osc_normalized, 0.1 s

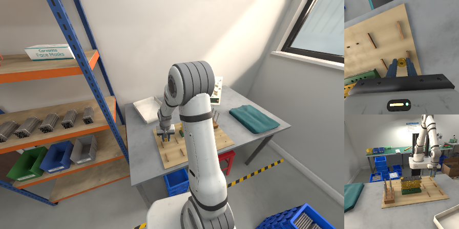R 496 65 926, 0 0 -100, 11 99 0, 24. Base. Camera 6 132 1559, 75 -17 -64, -22 -98 0

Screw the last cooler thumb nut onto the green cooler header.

[0.034, -0.057, 0.037, -0.004, 0.002, 0.264, 0.71, 0.000, 0.000, 0.000]
